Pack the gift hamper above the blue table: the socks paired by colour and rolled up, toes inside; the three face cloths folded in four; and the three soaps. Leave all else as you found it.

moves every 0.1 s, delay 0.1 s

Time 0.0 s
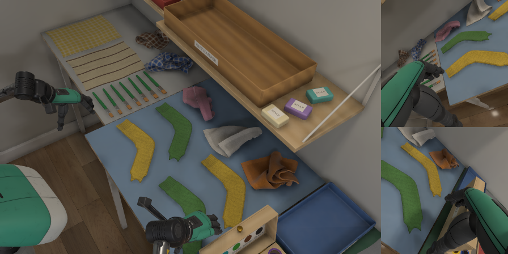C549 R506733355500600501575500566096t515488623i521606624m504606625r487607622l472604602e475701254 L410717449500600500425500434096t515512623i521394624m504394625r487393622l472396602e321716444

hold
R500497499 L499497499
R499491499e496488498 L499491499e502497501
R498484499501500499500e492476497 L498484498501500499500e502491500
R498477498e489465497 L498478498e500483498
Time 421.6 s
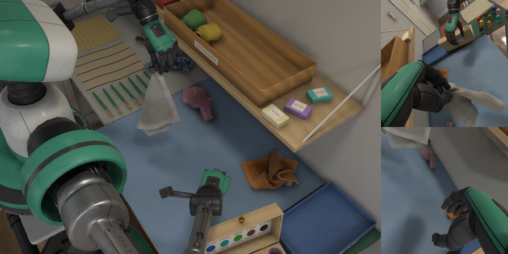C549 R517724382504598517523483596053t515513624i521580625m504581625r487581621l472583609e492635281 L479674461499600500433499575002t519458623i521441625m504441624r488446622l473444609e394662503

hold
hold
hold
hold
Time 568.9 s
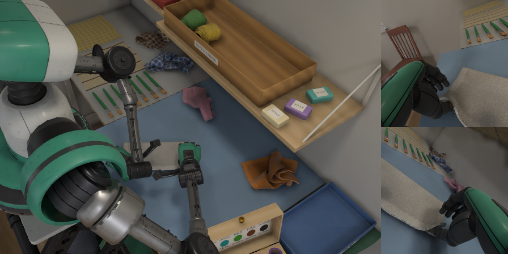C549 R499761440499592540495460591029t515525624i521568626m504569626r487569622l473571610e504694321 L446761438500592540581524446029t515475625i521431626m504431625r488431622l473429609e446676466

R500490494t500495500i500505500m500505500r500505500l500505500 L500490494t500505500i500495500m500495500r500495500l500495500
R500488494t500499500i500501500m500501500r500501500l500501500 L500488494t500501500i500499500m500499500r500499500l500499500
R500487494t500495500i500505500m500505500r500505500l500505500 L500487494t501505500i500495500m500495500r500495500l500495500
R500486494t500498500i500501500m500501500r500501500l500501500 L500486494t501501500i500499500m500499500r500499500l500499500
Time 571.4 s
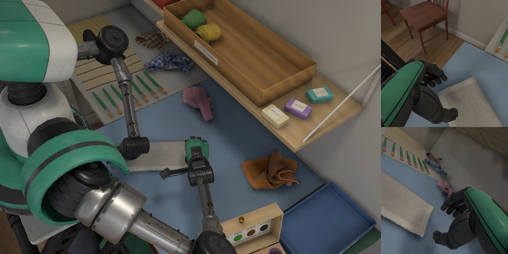C549 R505748433498591541493459591044t515517624i521576626m504577626r487577622l473579610e512679315 L450745436522582553596472502061t515491625i521415626m504415625r488414622l472412610e440667479

R504496498 L501494501501486489500t500502500i500498500m500498500r500498500l500499500
R505496499500499500500 L502495501500486489500
R504497498 L502496501500486490500t500502500i500498500m500498500l501498499
R505496499 L502496501500485490500r500499500
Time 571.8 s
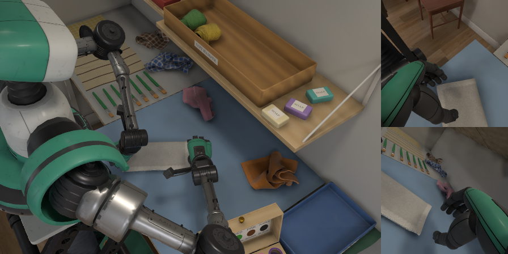C549 R507747433497591541491459591044t515517624i521576626m504577626r487577622l473579610e515674317 L451743437523578558588458521065t515493625i521413626m504413625r487413622l472411609e437665483

R505496498 L501496501500485490500t500502500i500498500r500498500
R505496498500499500500 L501497501500485490500m500499500l499497499
R505496498 L502497501499485491500t500502500m500498500r500498500l499495499
R504496499 L502498502499485491500
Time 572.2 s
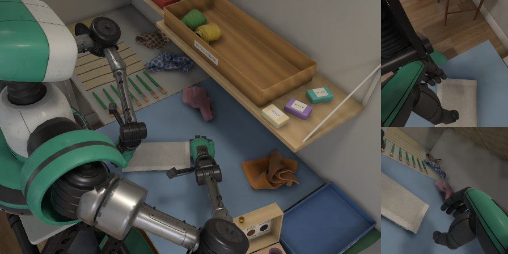C549 R509745432496591541491459591044t515517624i521576626m504577626r487577622l473579610e517668318 L451742438520575563574446540068t515495625i521412626m504412625r487411622l473411609e433664486

R503498499 L502498502500485491500t500502500i500498500m500498500
L502498501500485491500r500499500
R501499500500499501500 L502499501499484491500t500502500r500498500l500498500
L502499501498484491500m500499500
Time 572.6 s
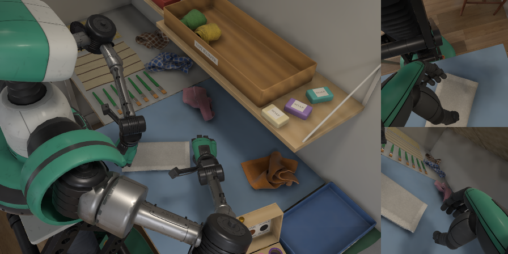C549 R509745432495591541490459591044t515517624i521576626m504577626r487577622l473579610e518666319 L452741439515573567555438555072t515497625i521410626m504410625r487409622l472408608e429665489

R500499501500500500500 L502499502499484492500t500502500i500498500m500498500
L502499501499485492500
L503499501499485492500t500502500m500498500r500498500l500497499
L503499501498484492500
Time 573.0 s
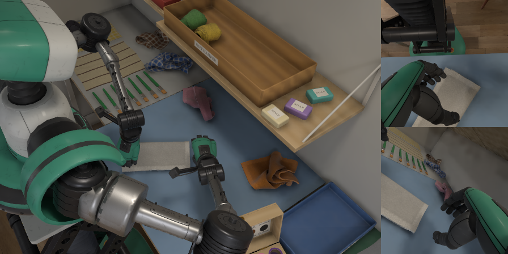C549 R509744432495591541491459591044t515517624i521576626m504577626r487577622l473579610e518665320 L453741439508572569533433566076t515499625i521408626m504408625r487408622l473408608e425665492

L503499501498485492500
L501500501499491495500
L500500500500497498500
hold
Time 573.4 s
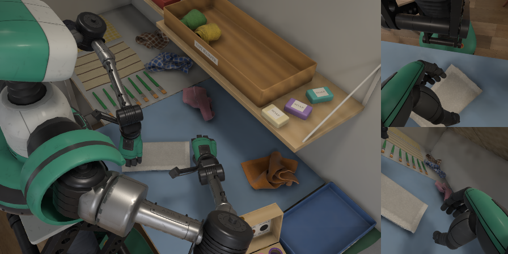C549 R509744432495591541490459591044t515517624i521576626m504577626r487577622l473579610e518665320 L453741440504573568518432571077t515499625i521408626m504407625r487407622l473405607e422666494

hold
L501500501499494497500i500499500m500499500e496497503
R501500499 L503500503497488494500t500501500i500498500m500498500r500498500l500499499
L504500503497484493500
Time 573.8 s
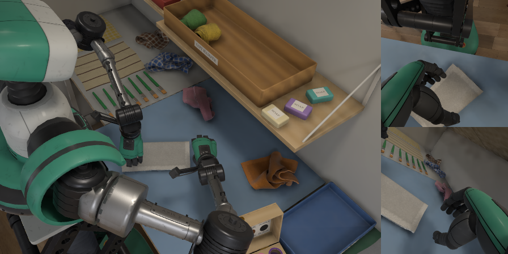C549 R510744432495591541490459591044t515517624i521576626m504577626r487577622l473579610e518665320 L454741440502573568512432573078t515500625i521407626m504407625r487407622l473405607e421665494

L503500502497484493500t500502500i500498500m500498500l499498499
L504500501497484492500m500499500
L504499502497484492500t500502500i499498500m500499500r500498500l499495498
L504500502497484493500m500499500
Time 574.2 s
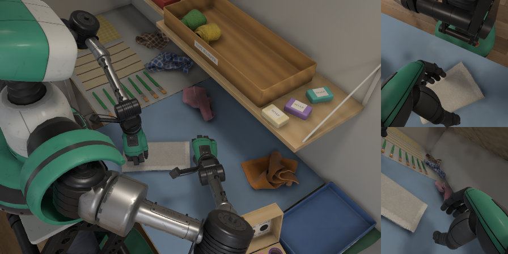C549 R510744432495591541490459591044t515517624i521576626m504577626r487577622l473579610e518665320 L455741441494577564484436575082t515502625i521405626m504405625r487404622l473406607e414666497

L504500502497484493500t500501500i500498500m500498500
L505500502496484493500t500501500
L505500502496484493500t500502500i500499500m500498500r500498500l500498499
L504501503496484493500
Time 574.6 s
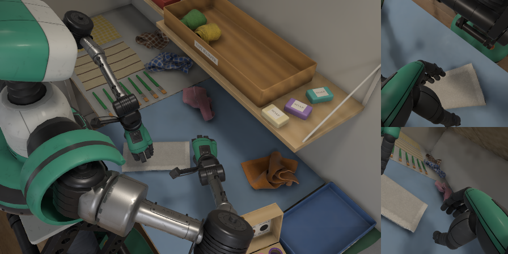C549 R510744432495591541490459591044t515517624i521576626m504577626r487577622l473579610e518665320 L457741442487581557460443572086t515504625i521403626m504403625r487403622l472403606e409667499

L505501503495484493500i500499500m500498500l500498499
L506501503495484493500
L506501503496485493500t500501500i500498500m500498500r500498499l499497499
L505501503496485493500m500499500e489500503
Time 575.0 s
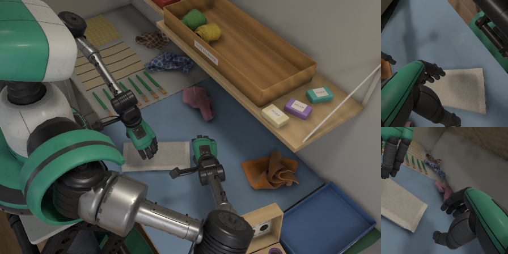C549 R510744432495591541490459591044t515517624i521576626m504577626r487577622l473579610e518665320 L459742443484586549439453563089t515505625i521401626m504401625r487401622l472402606e403669500

L505501503495484493500t500502500i500498500m500498500r500498500l500497499
L506501504494484493500m500499500
L506501504494485493500t500502500i500499500m500498500r500498500
L506502504494485493500
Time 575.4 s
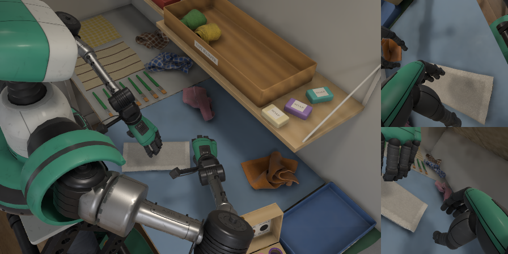C549 R510744432495591541490459591044t515517624i521576626m504577626r487577622l473579610e518665320 L462743444483591537421465551094t514508624i521399626m504399625r487399622l473401605e397670501

L506502504493485493500t501501500i500499500m500498500l499497499
L506502505493485493500
L506502505493485493500t500502500i500498500m500498500r500498500l500497499
L506502505493485493500
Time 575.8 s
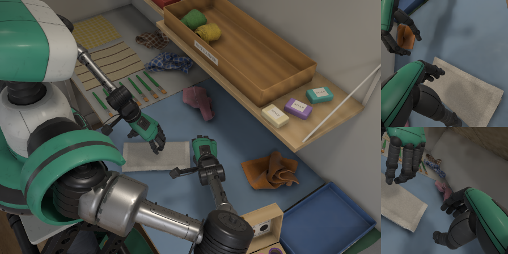C549 R510744432495591541490459591044t515517624i521576626m504577626r487577622l473579610e518665320 L465744446486596525409478534096t515509624i521398625m504397625r487397621l472398603e391671501

L506503505493485494500t500502499i500498499m500498500r500498500l500499499
L506503506492486493500
L506503506492486493500t500501500i500498500r501499500
L505503506492486493500t500501500m500499500r501498500l499496498
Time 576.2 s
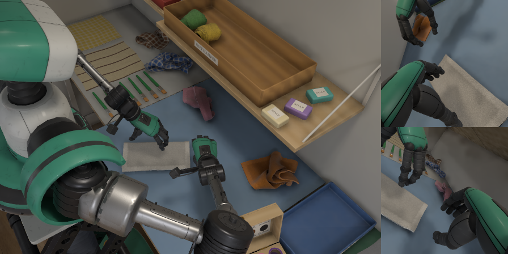C549 R510744432495591541490459591044t515517624i521576626m504577626r487577622l473579610e518665320 L467745448492599511402490516096t515511623i521395624m504395625r487395621l473400604e385673500

L506503506492486493500r500499500l499496498
L505503505493489494500m500499500r500499500
L503502504495492496500
L501501502498496498500
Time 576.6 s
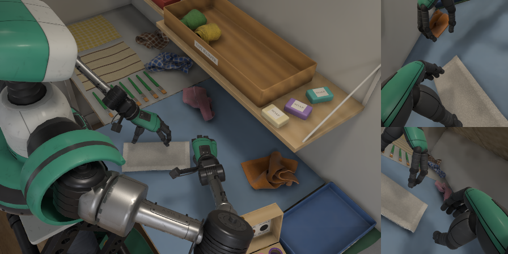C549 R510744432495591541490459591044t515517624i521576626m504577626r487577622l473579610e518665320 L469747449499600501400499500096t515512623i521395624m504394625r488393621l472396602e380674500

hold
hold
hold
hold
L502505499500499500500
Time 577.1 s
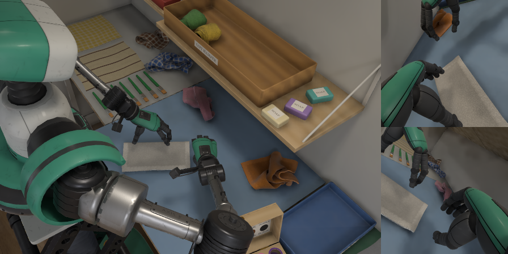C549 R510744432495591541490459591044t515517624i521576626m504577626r487577622l473579610e518665320 L470747450500600500400500499096t515512623i521395624m504394625r488393621l472396602e380674500

L505511499e507504499
L507517499500499500500e510507498
L508520499500499499500
L507520499499498499500
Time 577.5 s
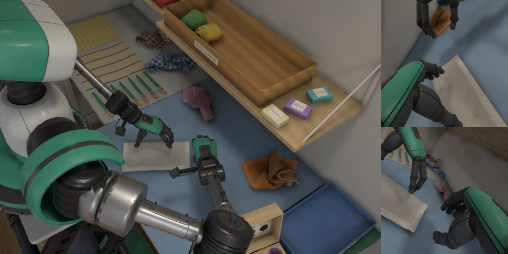C549 R510745432495591541490459591044t515517624i521576626m504577626r487577622l473579610e518665320 L472753449500600500400500497096t515512623i521395624m504394625r488393621l472396602e384677498

R499499500 L505517500
L503515500500499500500
L502514499
L501513499
